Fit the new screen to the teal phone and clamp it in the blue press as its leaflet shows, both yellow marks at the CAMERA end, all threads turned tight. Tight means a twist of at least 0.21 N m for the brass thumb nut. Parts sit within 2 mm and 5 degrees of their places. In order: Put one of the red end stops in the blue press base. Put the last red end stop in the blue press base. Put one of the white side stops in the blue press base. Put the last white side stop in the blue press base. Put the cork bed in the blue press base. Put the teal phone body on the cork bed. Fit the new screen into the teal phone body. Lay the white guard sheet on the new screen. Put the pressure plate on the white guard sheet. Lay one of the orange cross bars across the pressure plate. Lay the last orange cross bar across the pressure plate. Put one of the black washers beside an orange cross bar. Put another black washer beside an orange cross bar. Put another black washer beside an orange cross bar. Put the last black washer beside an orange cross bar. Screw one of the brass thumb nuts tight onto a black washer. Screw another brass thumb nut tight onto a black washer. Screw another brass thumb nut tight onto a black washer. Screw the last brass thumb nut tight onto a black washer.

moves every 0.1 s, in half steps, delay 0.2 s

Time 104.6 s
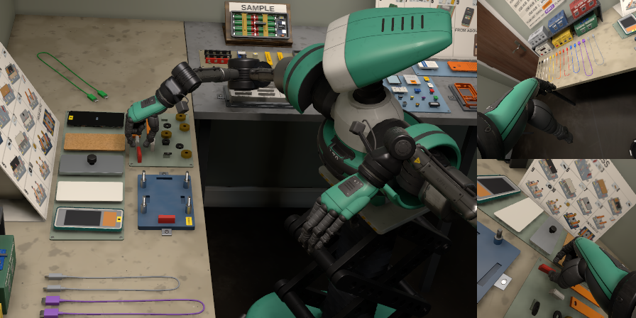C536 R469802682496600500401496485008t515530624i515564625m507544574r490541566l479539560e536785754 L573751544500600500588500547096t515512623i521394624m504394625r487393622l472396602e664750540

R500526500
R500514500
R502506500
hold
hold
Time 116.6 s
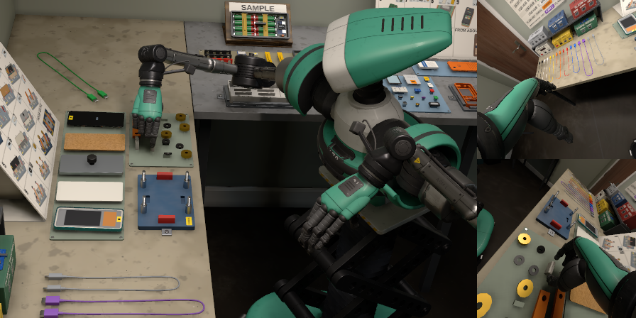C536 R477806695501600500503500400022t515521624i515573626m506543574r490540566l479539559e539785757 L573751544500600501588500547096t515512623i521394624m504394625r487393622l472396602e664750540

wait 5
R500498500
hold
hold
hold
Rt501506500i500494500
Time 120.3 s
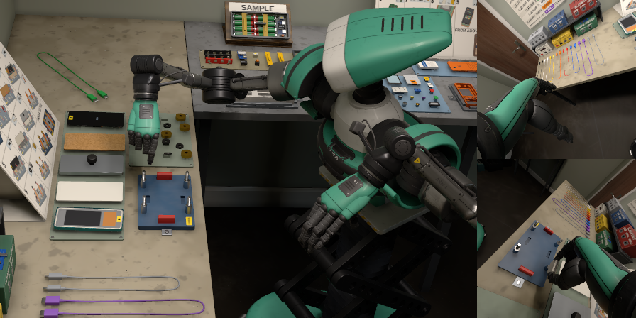C536 R478791652501600501508501400014t515527624i515566625m506544563r490542556l478542551e517784729 L573751544500600500588500547096t515512623i521394624m504394625r487393622l472396602e664750540

R502552463498498500500
R502550486
R500540498
R500526500
hold
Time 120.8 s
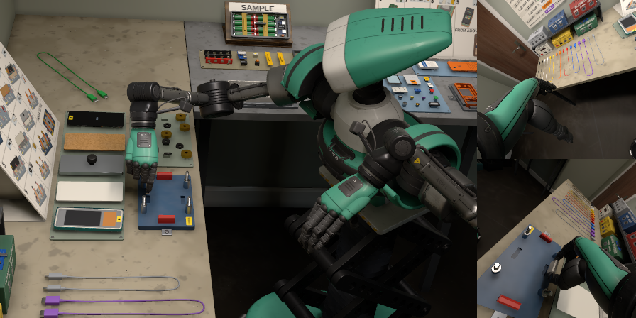C536 R478801637501600501510501401014t515527624i515566625m506544563r490542556l478542551e516789720 L573752543500600500588500547096t515512623i521394624m504394625r487393622l472396602e664750540

hold
hold
hold
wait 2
R502502500503498508500
R504506501505494517500
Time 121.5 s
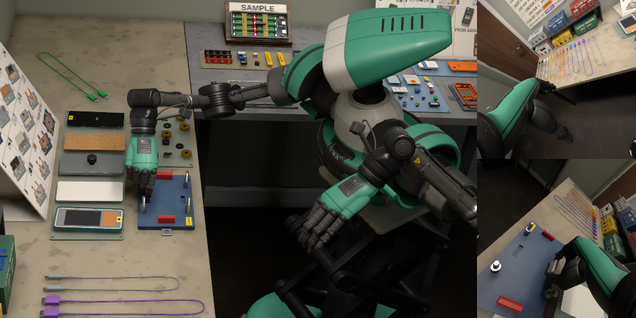C536 R478804637501600501510500400014t515527624i515566625m506544563r490542556l478542551e517790721 L573751544500600500588500547096t515512623i521394624m504394625r487393622l472396602e664750540

R506508501508492523500
R506508501505494519500
R506508499504498513500
R502506500
R502506500
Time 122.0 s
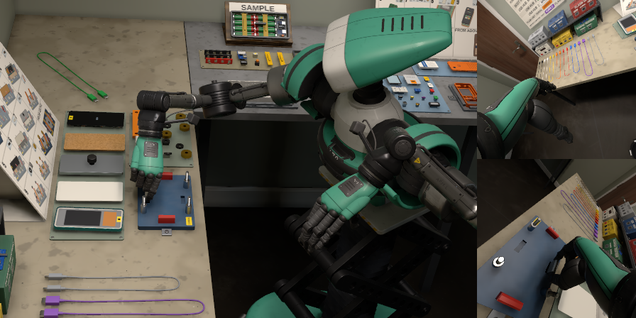C536 R479806637488599505514506401014t515527624i515566625m506544563r490542556l478542551e518790723 L573751544500600501588500547096t515512623i521394624m504394625r487393622l472396602e664750540

R504504497
R504502497500500498500
R500502498496502490500
R496502501495504485500
R494504503495506481500
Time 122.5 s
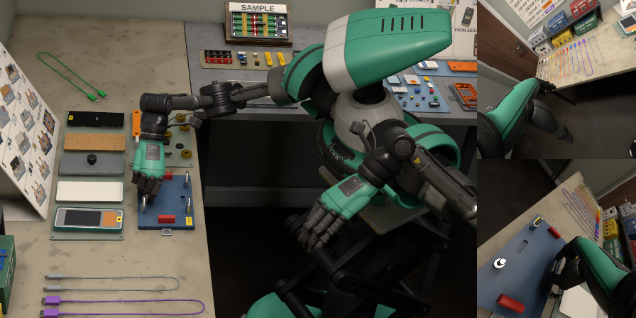C536 R479808637486599505513507401014t515527624i515566625m506544563r490542556l478542551e518791723 L573751544500600500588500547096t515512623i521394624m504394625r487393622l472396602e664750540

R494504503493504483500
R496506503496502487500
R496506503496500490500
hold
hold
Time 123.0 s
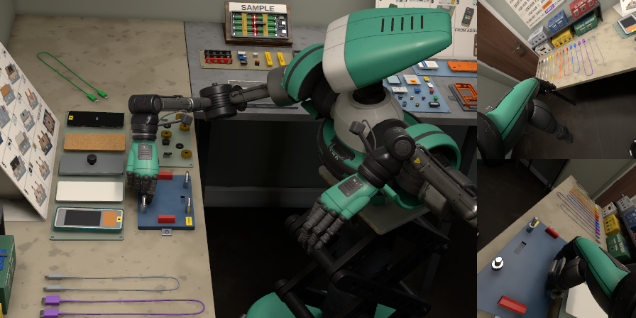C536 R478809637500600501511501401014t515527624i515566625m506544563r490542556l478542551e518792722 L573751544500600500588500547096t515512623i521394624m504394625r487393622l472396602e664750540

Rt501516496i503484496m500501500r499501500
Rt500507498i501493498
Rt500499500i500501500m500499500r500499500
Rt500499500m500499500r501499500
Rt500499500i500502500
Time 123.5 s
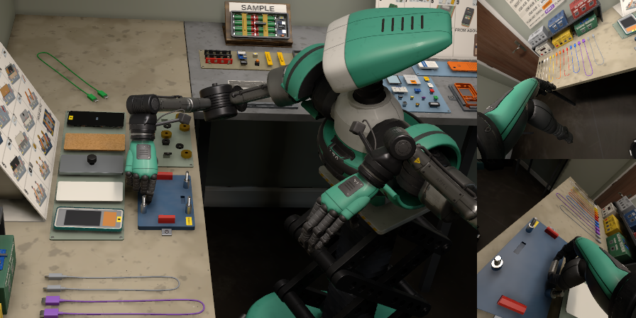C536 R478809637502600500511500401015t515526624i515566625m506545563r490543556l478542551e519792721 L573751544500600500588500547096t515512623i521394624m504394625r487393622l472396602e664750540

Rt500498500i500502500
Rt500496500i500504500
Rt500496500i500506500m500499505r500499502l500498504
Rt500498500i500507500m500498507r499499506l500499503
Ri500506500m500499507l501498506
Rt501500500m500501506l500499502
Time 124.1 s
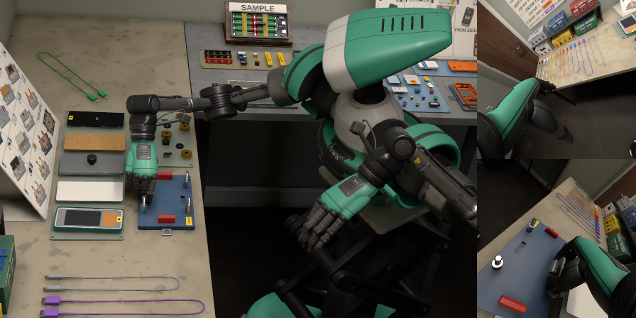C536 R478809638502600500511500401021t514521624i515571625m506543565r491541557l478541552e519792722 L573751544500600500588500547096t515512623i521394624m504394625r487393622l472396602e664750540

Rm500501504r500500502l500500502
Ri500503500m500501503r500500504l500499504
Rt500504500i500497500l501499503
Rt501509499i501492499m500500498r500501500l501500500
Rt501514497i501486498m500500497r500500497l501501497
